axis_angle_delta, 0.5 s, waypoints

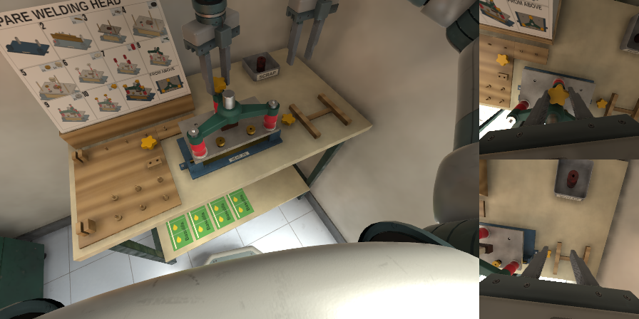R 674 -318 189, 0 0 -100, 26 -97 0, 56. L 599 -50 185, 0 0 -100, 58 -82 0, 47. Base. Camera 124 -16 549, 51 -10 -85, -20 -98 0

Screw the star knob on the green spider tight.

right position: 0.0 0.0 0.0
left position: -0.2 -0.1 0.0; rotation: -0.01 0.00 -1.00 69.4; gripper: 3.7
base: 0.0 0.0 0.0
